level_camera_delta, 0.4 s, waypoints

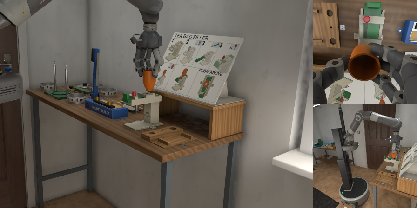R -24 226 1509, 0 100 0, -64 0 77, 53, tips 0 -40 176, 30 19 178, 0 36 178, -30 21 178. Base. Camera 474, 1 24 97, 100 -3 0

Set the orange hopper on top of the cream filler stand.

R484508514500500500486t500514497i500493498m500494499r500492498 B500500500
